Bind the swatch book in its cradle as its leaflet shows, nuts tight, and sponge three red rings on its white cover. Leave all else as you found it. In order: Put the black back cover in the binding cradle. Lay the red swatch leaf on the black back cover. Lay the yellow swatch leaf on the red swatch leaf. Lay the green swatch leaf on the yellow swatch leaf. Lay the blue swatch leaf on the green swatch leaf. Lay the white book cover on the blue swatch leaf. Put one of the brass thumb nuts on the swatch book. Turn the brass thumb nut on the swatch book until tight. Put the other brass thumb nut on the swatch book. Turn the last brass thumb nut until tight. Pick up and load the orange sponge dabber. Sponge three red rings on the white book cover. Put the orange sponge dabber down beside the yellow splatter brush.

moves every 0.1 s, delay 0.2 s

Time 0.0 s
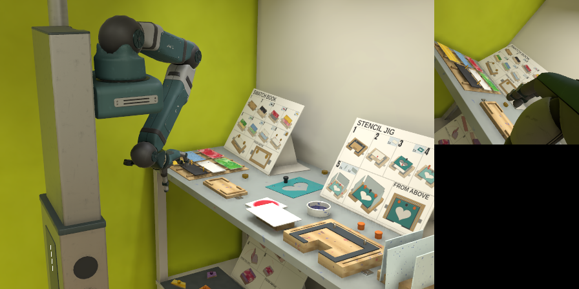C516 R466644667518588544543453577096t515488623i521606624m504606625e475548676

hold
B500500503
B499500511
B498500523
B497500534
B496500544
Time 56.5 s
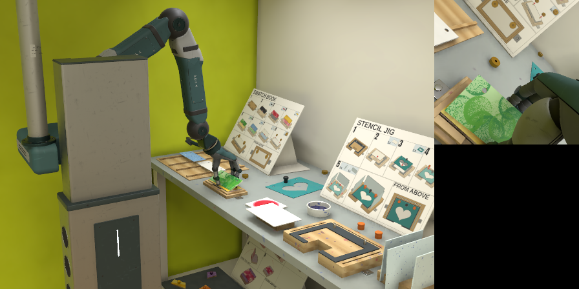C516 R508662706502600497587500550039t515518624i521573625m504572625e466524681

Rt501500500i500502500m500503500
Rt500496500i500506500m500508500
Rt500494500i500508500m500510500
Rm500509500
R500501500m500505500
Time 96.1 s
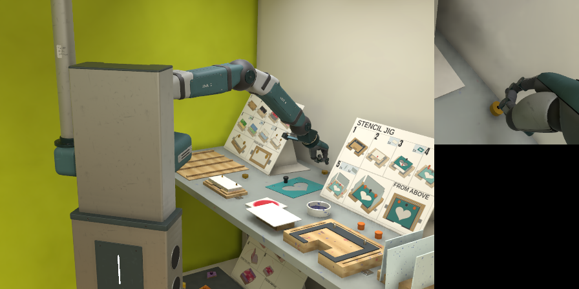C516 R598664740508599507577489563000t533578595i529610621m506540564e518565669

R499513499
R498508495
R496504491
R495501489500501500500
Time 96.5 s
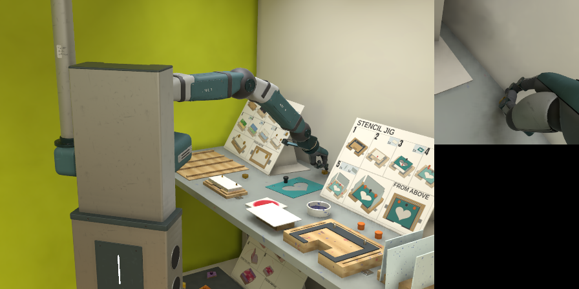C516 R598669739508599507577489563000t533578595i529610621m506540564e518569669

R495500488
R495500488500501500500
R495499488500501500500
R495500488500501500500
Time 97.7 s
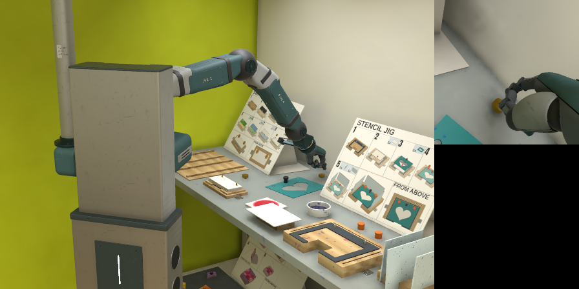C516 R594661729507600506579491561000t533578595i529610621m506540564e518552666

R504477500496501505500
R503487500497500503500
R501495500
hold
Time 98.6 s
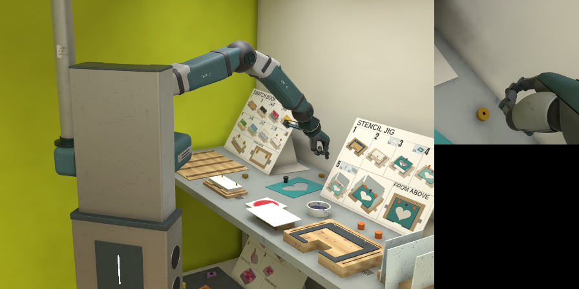C516 R595652729500600500579500561000t533577596i529610621m506540564e517548665

Rt487427523i491496502m501501507
Rt486438508i493497501m501501506
Rt490460497m500502504
Rm500502503
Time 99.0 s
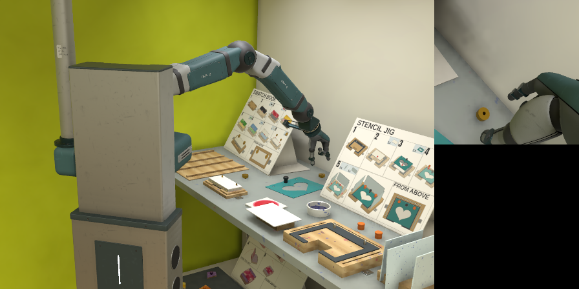C516 R595652729500600500579500561052t521507627i518607624m506542571e517548665

hold
Rt499506501i499494502
Rt499515501i499488502
hold
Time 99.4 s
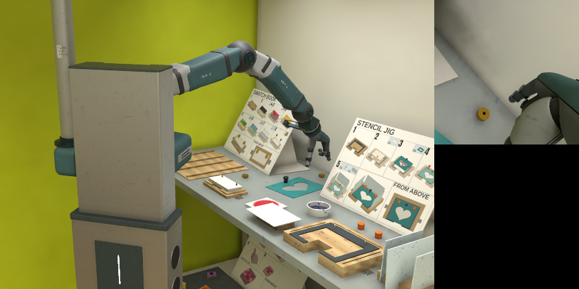C516 R595652729500600500579500561069t515490624i516605624m506543574e517548665

Rt500510500i500488500
Rt500509499i500490499
Rt500511500i500490500
Rt500512500i500489500
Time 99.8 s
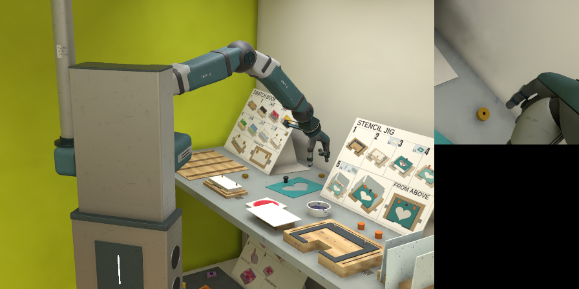C516 R595652729500600500579500561045t515506625i515589626m506544574e517548665

Rt500511500i500488500
Rt500501500i500498500
Rt500503499i500496499m500500497
Rt500502500i500496500m499500500
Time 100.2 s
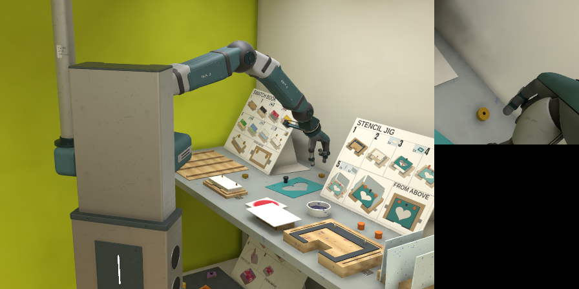C516 R595652729500600500579500561028t515517625i515578626m506544574e517548665

Ri500495500m500500501
Rt500501500i500499500m500500501
Rt500504499i500496499m500500498
R500501501t500502500i500498500m500501500
R503503505t500504500i500496500m500500498
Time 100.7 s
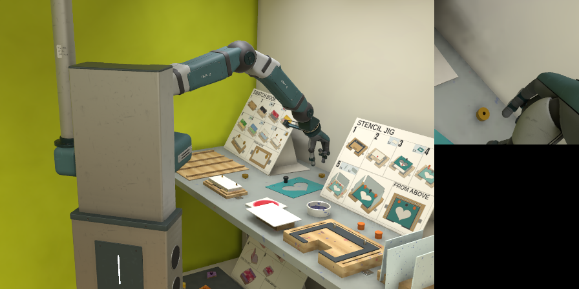C516 R595652729500600500579500561023t515520624i515573625m506543574e517548665

R507504509i500497500m500500497
R508505511500499500500t500499500i500501500m500500501
R508505511
R508505510m500500502
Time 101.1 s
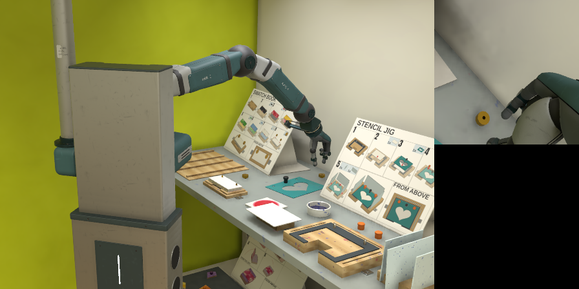C516 R597653732500600500579500561018t515523624i515570625m506544571e518553666

R507505509m500500501
R504503506m500500501
hold
hold
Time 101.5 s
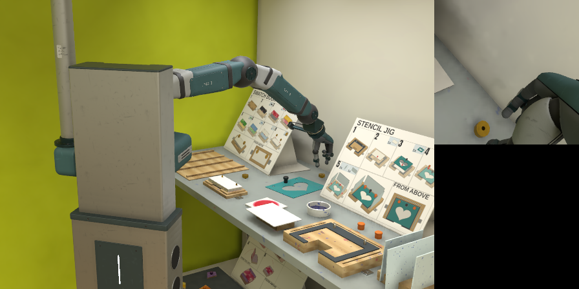C516 R600655736500600500579500562022t515521624i515573625m506544574e519560667

hold
R501508503
R502516505500499500500
R502520505
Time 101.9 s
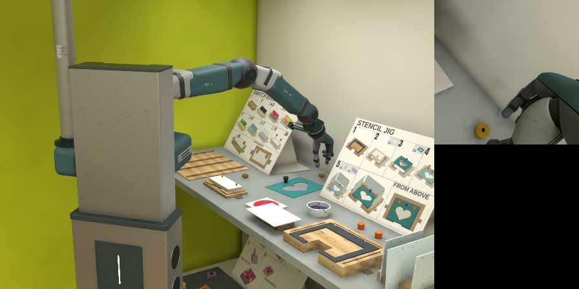C516 R600656737500600500579500562022t515521624i515573625m506544574e519562668

R501519503
R500517501
R500514500
R500510500
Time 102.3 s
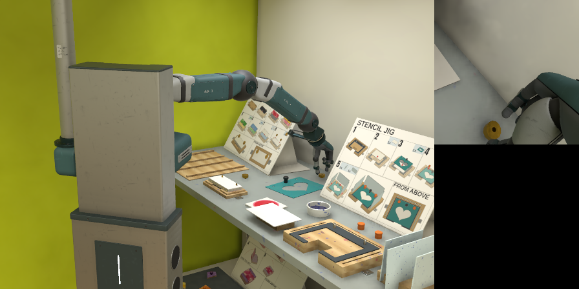C516 R601665738500600500578500562022t515521624i515573625m506544574e519572668

R500504500
hold
R500500500
hold
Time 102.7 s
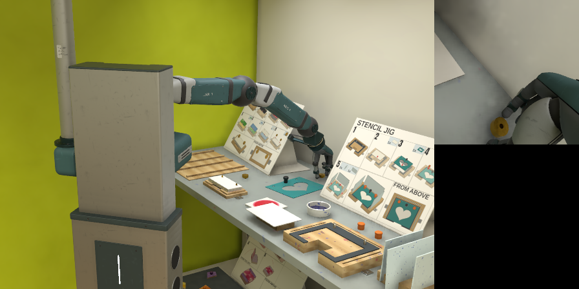C516 R601667738500600500578500562022t515521624i515573625m506544574e519575668

Rt500504500i500496500
hold
Rt500504500i500496500
Rt500504500i500496500
Ri500496500
Rt500503500i500496500
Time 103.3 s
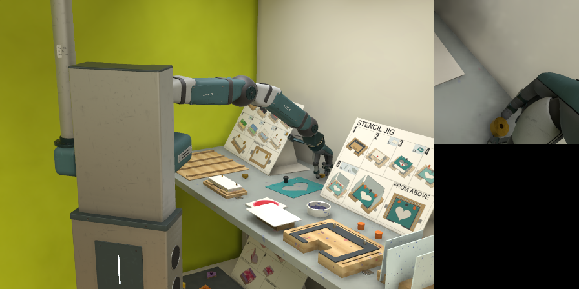C516 R601667738500600500578500562016t515525624i516569625m506544574e519575668

Rt500503500i500496500
Rt500503500i500496500
Rt500504500i500495500
Rt500501500i500498500
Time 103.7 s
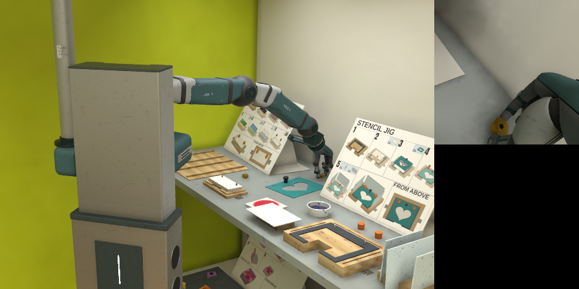C516 R601667738500600500578500562010t515528624i516565626m506544574e519575668

Rt500505499i500495498m500500498
Rt501509498i501491497m500500497
Rt501510497i501490497
Rt501511497i502490497m500500497
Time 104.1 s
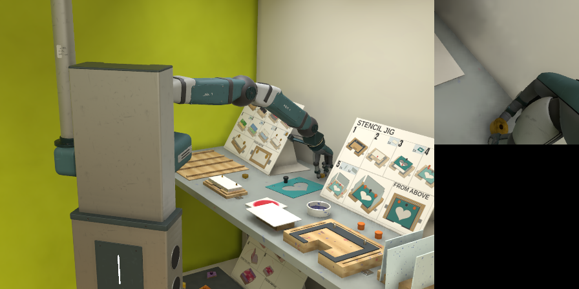C516 R601667738500600500578500562009t515529624i515563625m506544573e519575668

Rm500500497
Rm500500497
Rm500500497
hold
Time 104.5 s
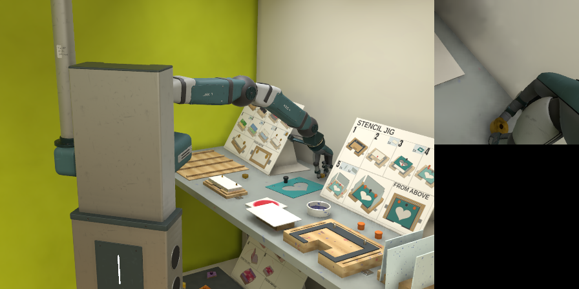C516 R601667738500600500578500562008t515530624i516563625m506544569e519575668

Rm500500497
R500493500
R500481500m500500497
R496473497
R488471493500499500500
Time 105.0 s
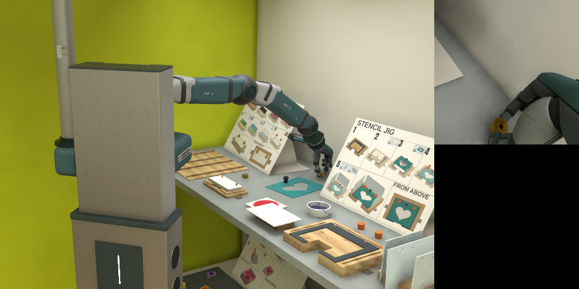C516 R601664738500600500578500562008t515530624i516563625m506544565e519571668

R476477488m500501498
R462487481500498500500
R454495476499498501500
R452498475499498501500
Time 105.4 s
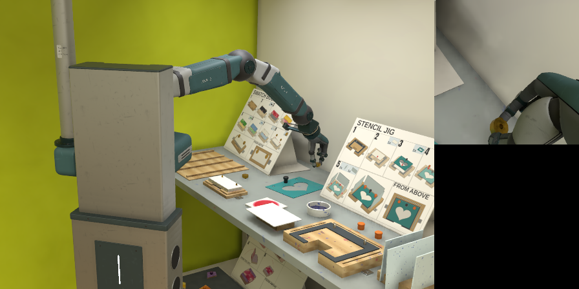C516 R591654733501600501577499563009t515530624i516563625m506545563e516548667

R452499475499498501500
R452499475499498501500
R452499475499498501500
R452499476500497501500
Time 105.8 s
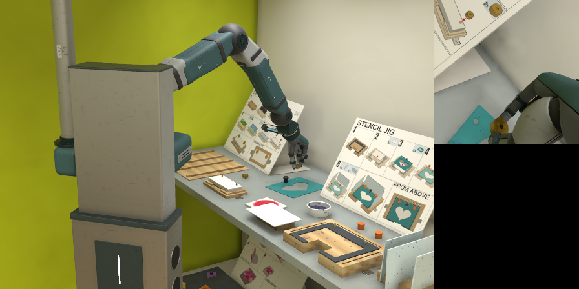C516 R570653722501600500575499566009t515530624i516563625m506545563e509531664

R451499476500497501500
R452499476499497501500
R452499476499497501500
R452499476500496501500
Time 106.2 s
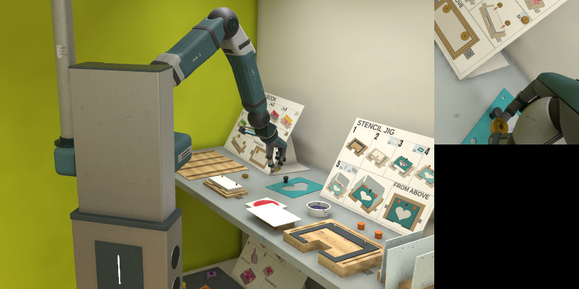C516 R549653711501600500573499569009t515530624i516563625m506545563e502521662

R452499476500496501500
R453498477499496501500
R459498480499496501500
R467499484500497500500
